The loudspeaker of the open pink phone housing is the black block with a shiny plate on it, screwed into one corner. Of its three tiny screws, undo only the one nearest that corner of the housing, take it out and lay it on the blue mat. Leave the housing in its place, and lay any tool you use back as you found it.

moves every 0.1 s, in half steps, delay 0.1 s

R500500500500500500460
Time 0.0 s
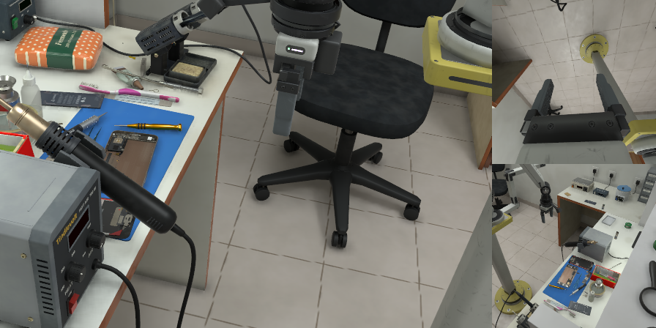C537 R522588391500600500522500598068

R500502502500496500460
R497502503500492502464
R496504507499484504500
R494508511499476506500
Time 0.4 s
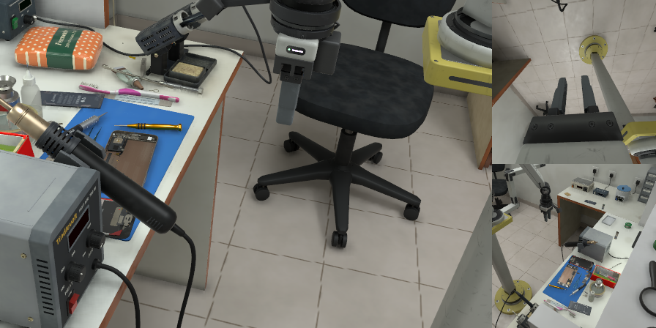C537 R522588392499600500515500599021

R491510514500468508500
R493510515500466508500
R493510515498464508500
R491512514498464510500
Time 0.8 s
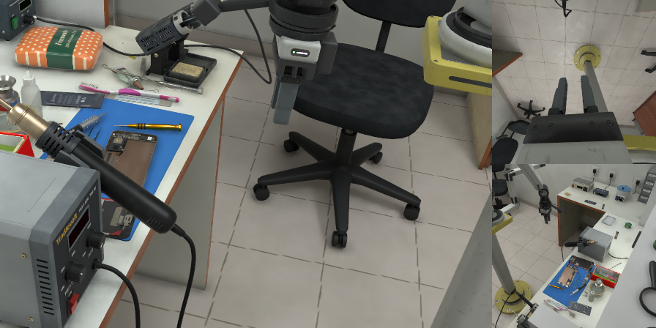C537 R520591395493600498491501600021

R491512514498466510500
R493510515500466508500
R489514520500474510500
R486520528497484516500
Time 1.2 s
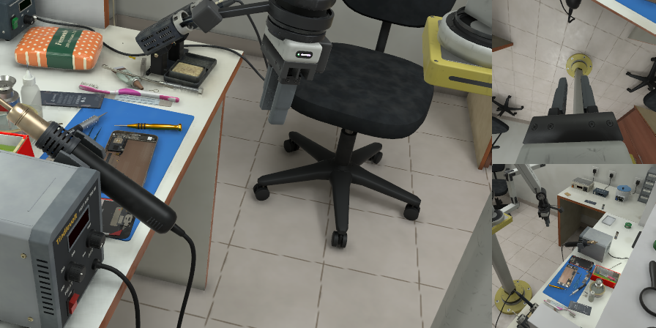C537 R518593398487599495467501595021

R480526537494498519500
R474530544493510525500
R471534551492518527500
R469536557494522527500
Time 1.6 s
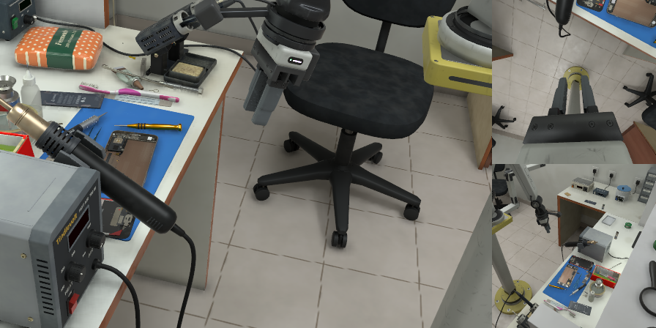C537 R513600407470595491472500596021

R468536563494520529500
R468538565495516532500
R466540564495510534500
R463540566494506536500
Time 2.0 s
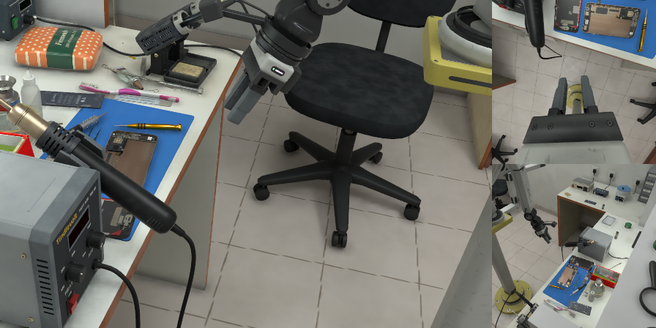C537 R506608420448585492483499599021

R463540568496504536500
R465540568496504536500
R465540568496504536500
R465540566496504536500
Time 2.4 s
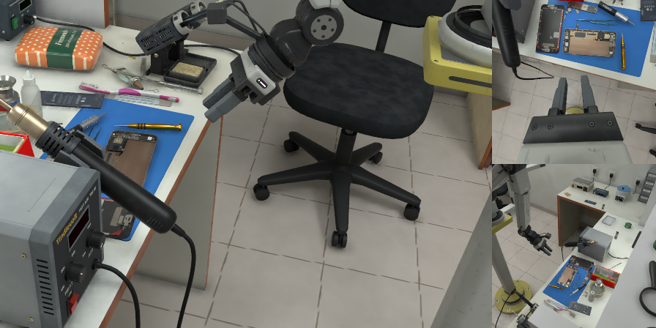C537 R498617435428568491486499599021

R465540566496504536500
R465540568494504536500
R467540569494504536500
R467538569496504536500
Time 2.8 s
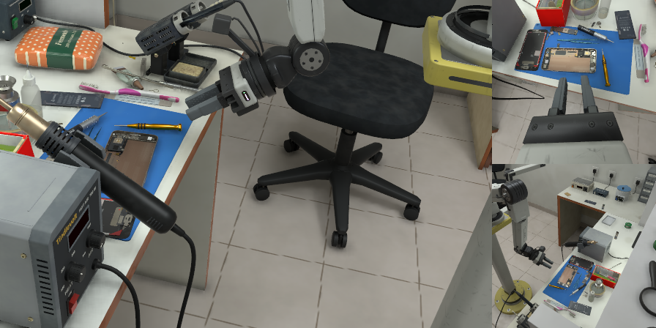C537 R491626449412547491489499599021

R467538567497504534500
R466540562497504532500
R467542548496504526500
R465542529496502518500
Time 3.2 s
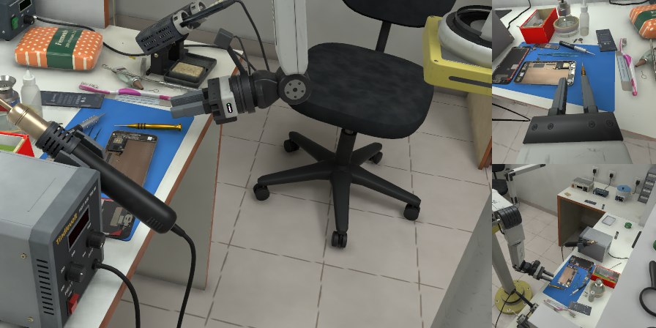C537 R484634462403525493492500600021

R468536514498502508500
R476526505
R487514501500500500500
hold
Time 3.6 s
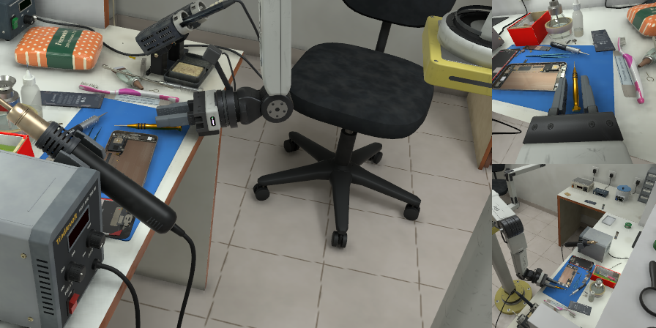C537 R478640464402521493493500600021

hold
R500500500
R496504499
R492506498
R490510500
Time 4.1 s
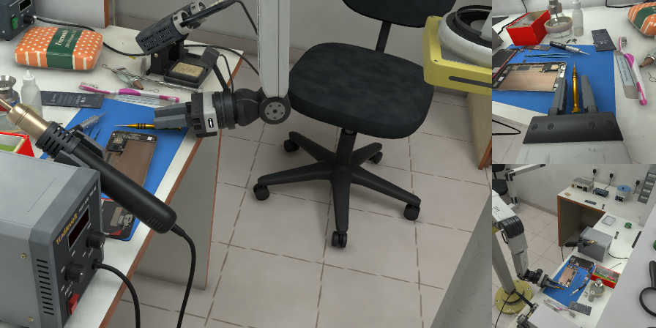C537 R478641464402521493493500600021

R488514499
R492516498
R496514499
R498510502
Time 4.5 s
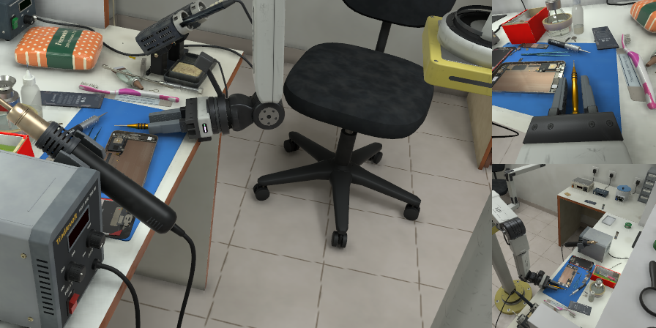C537 R476644464402521493493500600021

R498508502
hold
hold
R502506498
R502504498501500496479
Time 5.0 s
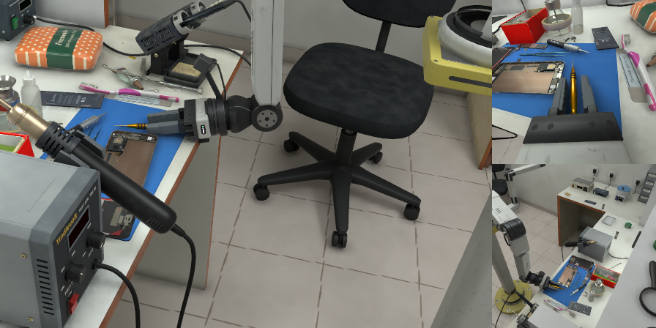C537 R475644464402519493493500600021

hold
R502504498
hold
hold
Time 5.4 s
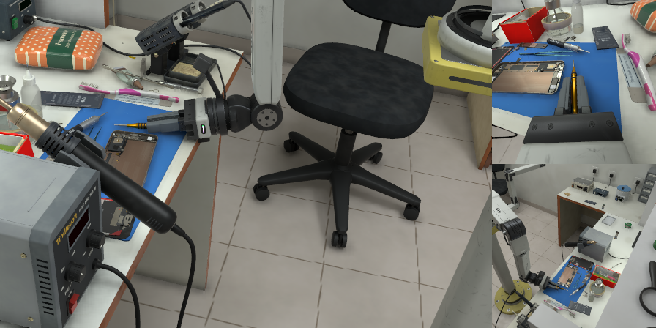C537 R475644464402520493493500600009

hold
R502496498499500496500
R502488498500500492500
R500476498501502486500
R498468498500504480500
R497470497497508475500
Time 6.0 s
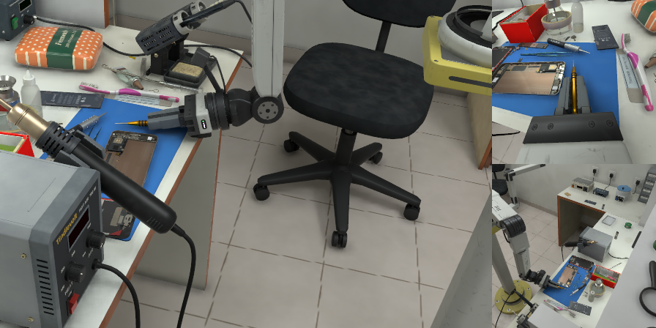C537 R476640464404528494494500600009

R497476495498510471500
R497480493499512469500
R498482491497512467500
R497482493497514467500
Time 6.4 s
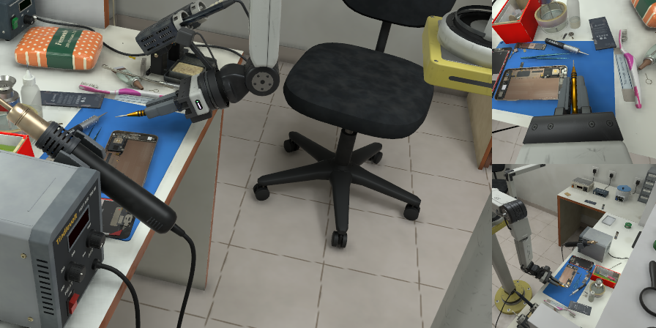C537 R475635463412548500502502600009

R495484495497514467500
R493484494497514467500
R493484494497514467500
R491486494497514467500
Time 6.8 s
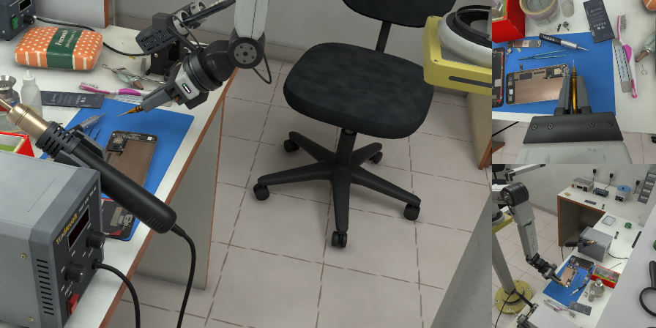C537 R474632461428569507513503599009

R491486496497514467500
R491486496497512467500
R488486497497510467500
R488488497495506466500
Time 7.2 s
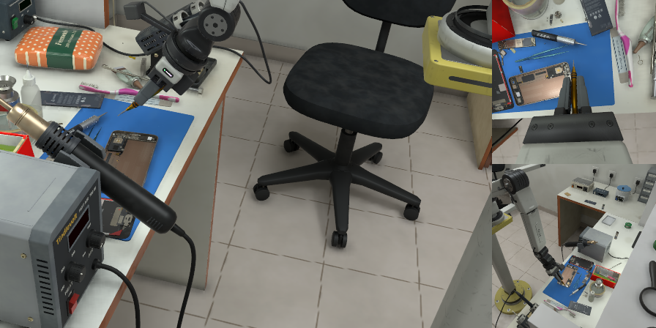C537 R472629460447584512522501597009

R490490500491502465500
R489490502491500465500
R487490503491500465500
R487492503491500465500
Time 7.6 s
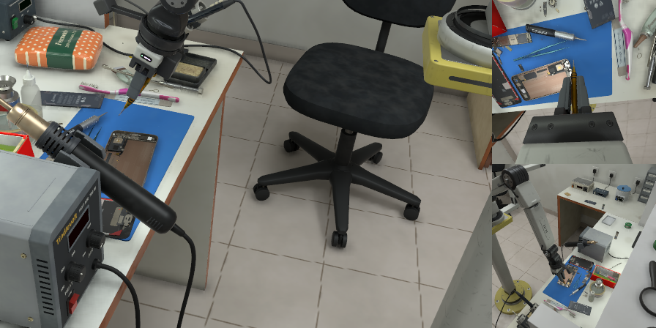C537 R469626460471595508524500597009

R487494503491498465500
R487496503493496466500
R487496503493496466500
R487496503493496466500
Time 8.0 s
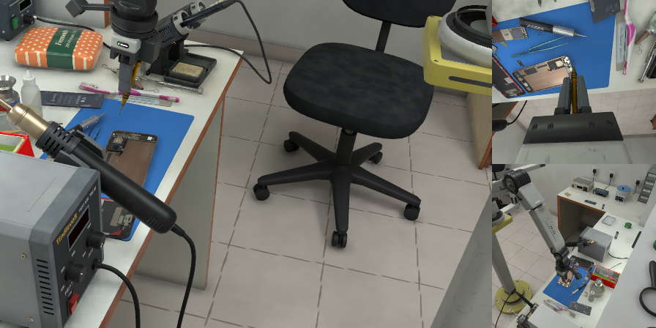C537 R466625461496600502522499597009

R489496502493496468500
R492498500495496476500
R496500501495498485500
R498500502
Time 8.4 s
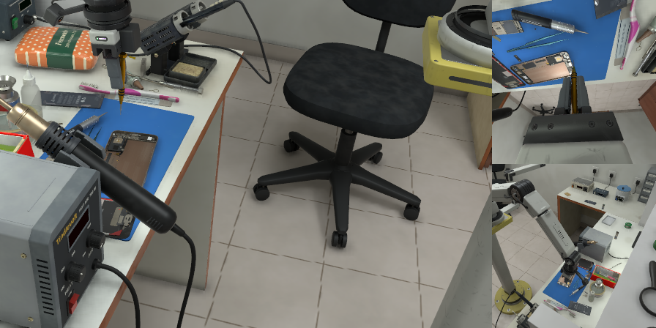C537 R464624461516599497520500598009

hold
hold
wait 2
R500502498500546500500
R499504496500592500500
